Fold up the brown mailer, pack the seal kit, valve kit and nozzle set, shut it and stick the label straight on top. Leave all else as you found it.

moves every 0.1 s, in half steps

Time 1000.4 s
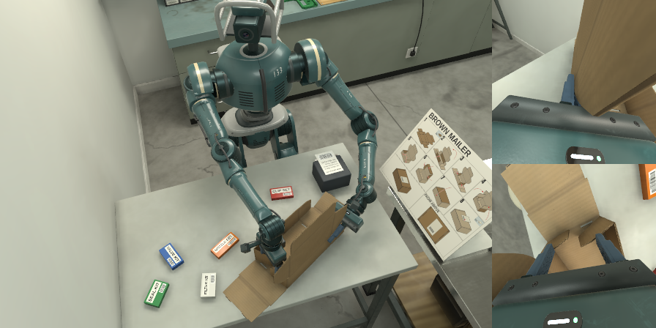C550 R499803398497600499449500586079e466739464 L548807419432537437433500574003e597772525

R511526512505472497500
R511526512504474498500
R504526512504484500500
R498526510
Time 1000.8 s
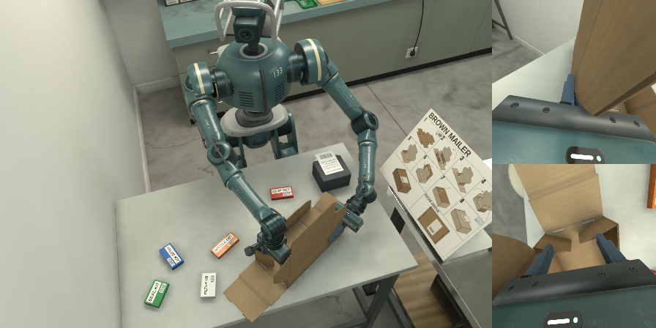C550 R502803399499600498436501577081e464740463 L548807419432537437433501574003e598773526

hold
hold
R498524505504498500503 L500502496501502502540
R500524504504498498507 L500502496501502502540
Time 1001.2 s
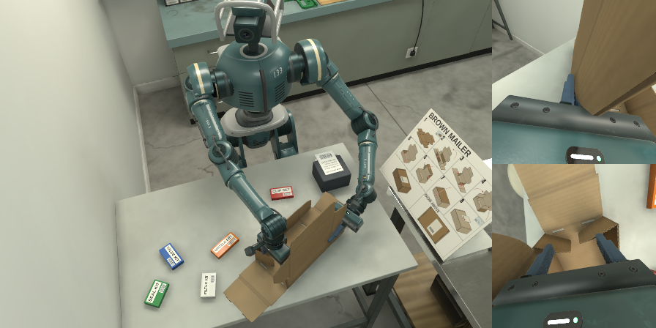C550 R502804399499600499436500577080e465739463 L548807419432537437433501574005e598773526

R501524502501498497500 L500502496501502502540
R501526502 L498502496500502500540
R501524502 L499502498500502500537
R499524503502500499500
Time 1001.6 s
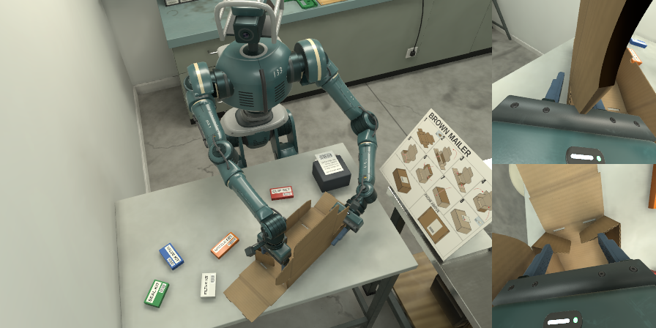C550 R502803398500600498435501576087e465739463 L548807419431537438434501575041e597773525

L500502496
hold
hold
hold
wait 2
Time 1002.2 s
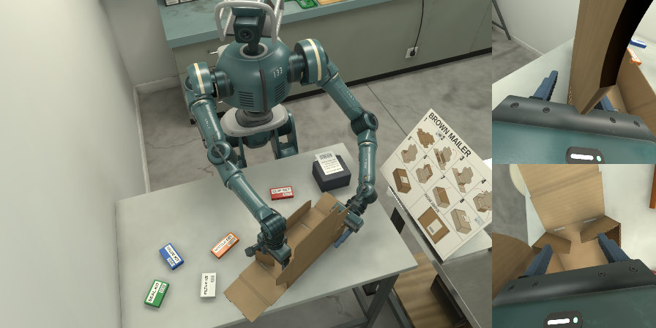C550 R503803398501600498435502576087e464740463 L548807419431537438434500575060e597773525

Le512482494
L498502496e523466488
Le524460486
Le520462486
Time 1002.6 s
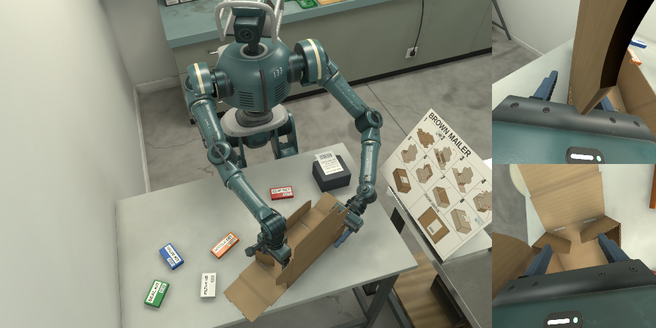C550 R503803398501600498435502576087e464740463 L548807419431537438434500575060e601767523

Le515462486
Le512464485
Le510466484
L500502496e508468485
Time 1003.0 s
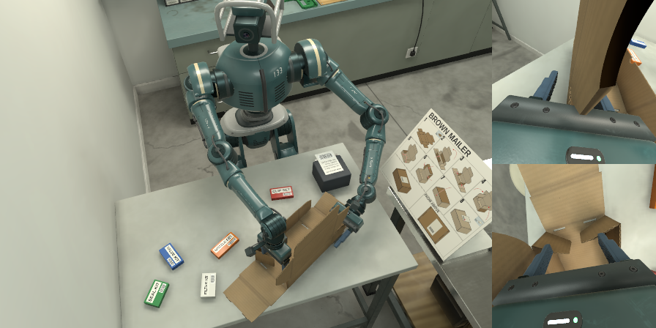C550 R503803398501600498435502576087e464740463 L548807419431537438434500575060e604759520

Le505468484
Le504468482
L498500496e503468483
Le501470484
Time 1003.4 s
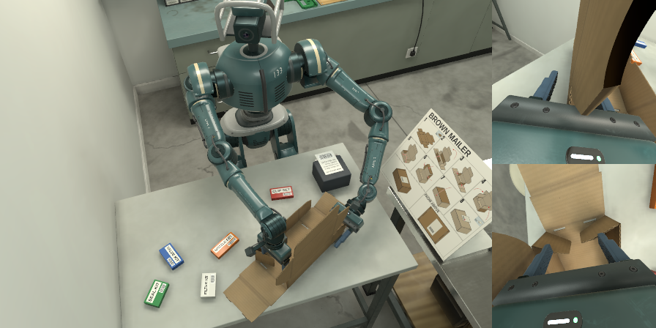C550 R503803398501600498435502576087e464740463 L549807419431537438434500575060e605753517

Le499472485
Le498474483
hold
hold
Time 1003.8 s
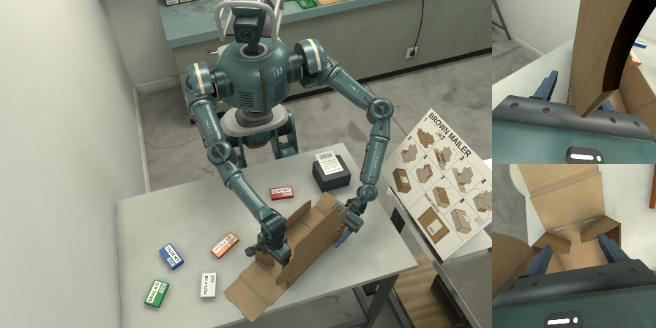C550 R503803398501600498435502576087e464740463 L549807419431538438434500575060e605748514

hold
L511500517
L523498537
L535504552504498496500
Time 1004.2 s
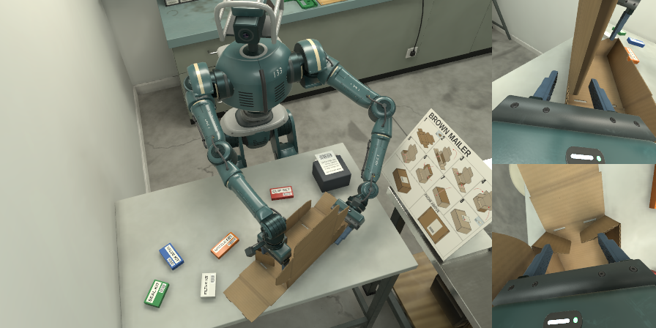C550 R503803398501600498435502576087e464740463 L551806423431538438434500575060e608747518

L536514554511498490500
L533526544519498484500
L524532535523496479500
L500526536518498482500
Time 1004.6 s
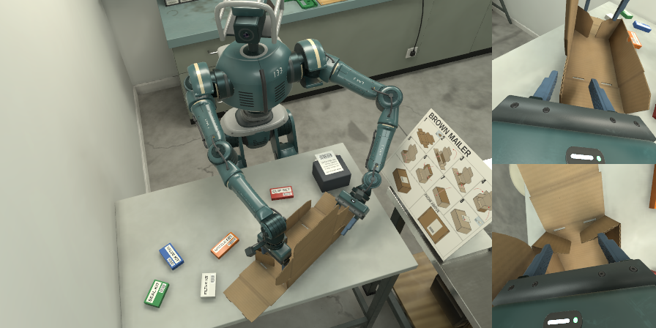C550 R503803398501600498435502576087e464740463 L557810432436549441432499574060e614739522

L477518539510498488500
L463512532
L460508523
L474504511
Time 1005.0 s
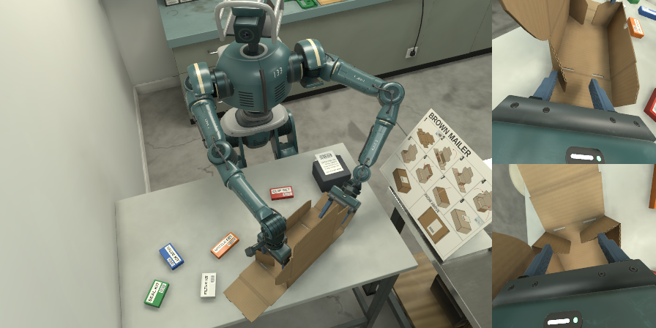C550 R503803398501600498435502576087e464740463 L552813440441557443431500572061e615736522

L490502503
hold
L499502498
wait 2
L498504496
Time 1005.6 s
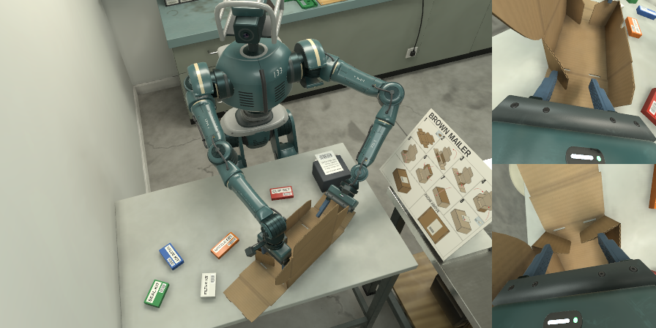C550 R503803398501600498435502576087e464740463 L550813441441557443431500572060e615736522

L497504495
hold
hold
hold
L480504496
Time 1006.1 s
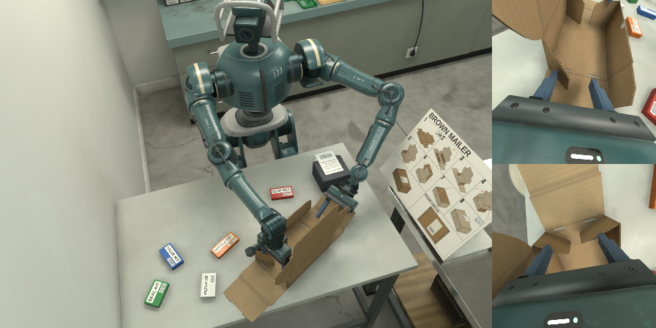C550 R503803398501600498435502576087e464740463 L550813440440557443431500572060e614736522

L460506496
L444508483
L444506468
L449506452
